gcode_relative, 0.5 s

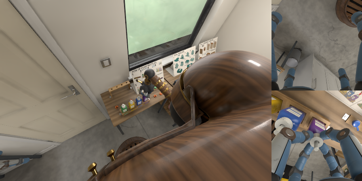R 439 -409 955, 0 0 -100, -36 -93 0, 28, tips 0 -25 179, 24 0 179, -1 23 179, -23 -1 179. L 366 516 1194, 0 0 -100, 0 -100 0, 195, tips 0 110 179, 110 0 179, 0 -110 179, -110 0 179. Base. Head -35 55. Camera 92 -39 1733, 47 -33 -82, -57 -82 0

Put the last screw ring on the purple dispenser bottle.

T1 G91 G1 X-0.2 Y-0.9 Z0.2 A0.0 B-0.2 C23.9 S36.0
T1 M100 (thumb) 0.0 -7.1 1.4
T1 M100 (index) 7.5 0.4 1.4
T1 M100 (middle) -0.3 7.1 1.3
T1 M100 (ring) -6.2 -0.3 1.4
T2 G91 G1 X0.2 Y-0.5 Z0.1
